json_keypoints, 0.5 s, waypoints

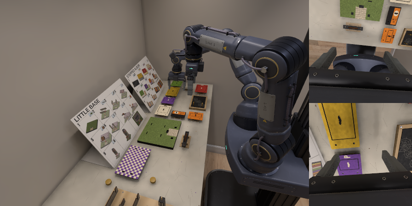R 520 -347 90, 0 0 -100, -100 2 0, 98. L 376 43 311, 0 0 -100, 0 -100 0, 110. Camera 311 746 667, 29 -80 -53, -95 -30 -7
{"right": {"points": [519.6, -346.8, 210.1, 578.7, -348.1, 90.1, 460.7, -345.5, 90.0]}, "left": {"points": [376.2, 42.4, 430.6, 376.0, -22.4, 310.5, 376.0, 107.6, 310.7]}}

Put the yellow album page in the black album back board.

{"right": {"points": [564.8, -370.1, 176.0, 624.2, -371.4, 56.2, 506.3, -369.0, 55.8]}, "left": {"points": [376.4, 42.5, 430.5, 376.3, -22.5, 310.5, 376.3, 107.5, 310.5]}}
